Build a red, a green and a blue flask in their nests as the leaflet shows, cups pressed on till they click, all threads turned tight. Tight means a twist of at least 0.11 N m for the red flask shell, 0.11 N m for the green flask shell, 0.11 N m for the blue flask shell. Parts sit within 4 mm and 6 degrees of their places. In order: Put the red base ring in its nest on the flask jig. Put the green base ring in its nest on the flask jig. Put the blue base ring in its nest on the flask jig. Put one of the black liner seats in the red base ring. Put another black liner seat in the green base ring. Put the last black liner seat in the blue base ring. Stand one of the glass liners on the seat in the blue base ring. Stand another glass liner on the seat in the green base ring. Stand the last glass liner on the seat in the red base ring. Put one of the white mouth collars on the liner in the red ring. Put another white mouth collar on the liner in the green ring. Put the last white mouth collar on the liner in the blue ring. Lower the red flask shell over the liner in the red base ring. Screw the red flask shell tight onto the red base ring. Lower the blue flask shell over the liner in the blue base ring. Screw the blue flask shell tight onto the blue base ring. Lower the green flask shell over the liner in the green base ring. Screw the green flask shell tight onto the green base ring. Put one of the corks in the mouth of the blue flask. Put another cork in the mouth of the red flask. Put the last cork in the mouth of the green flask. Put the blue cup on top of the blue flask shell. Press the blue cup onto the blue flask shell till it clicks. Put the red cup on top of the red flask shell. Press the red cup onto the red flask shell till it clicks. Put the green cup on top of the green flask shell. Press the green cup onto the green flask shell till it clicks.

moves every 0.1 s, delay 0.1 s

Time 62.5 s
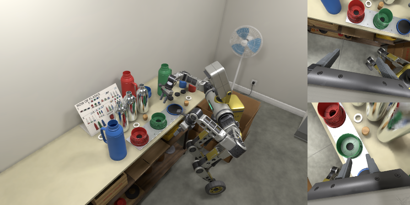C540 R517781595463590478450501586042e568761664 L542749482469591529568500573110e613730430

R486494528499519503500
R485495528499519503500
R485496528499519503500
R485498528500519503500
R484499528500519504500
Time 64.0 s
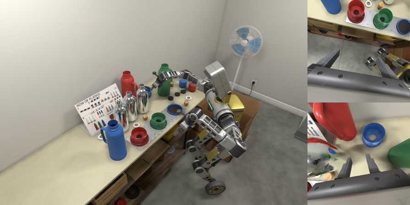C540 R494781641451583527549500587042e574761669 L542749482469591529568500573110e613730430

R492510529502519502500
R494511529502519501500
R495512528502519501500
R496512528502519501500
R497513528502518501500
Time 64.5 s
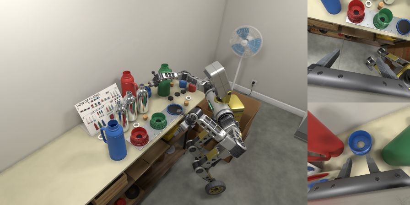C540 R490788658463580547579500562042e572762667 L542749482469591529568500573110e613730430

R498513528501518501500
R499514528501519501500
R500514527502519501500
R500515526502519501500
R501515526502519500500
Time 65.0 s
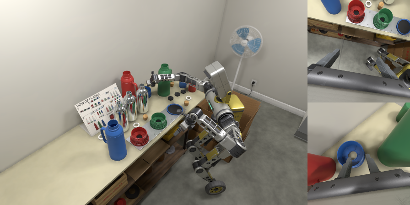C540 R490795673481578559595500531042e568765663 L542749482469591529568500573110e613730430

R502515523502517500500
R502514518502515500500
R501515510501509500500
R500516503
R500510501
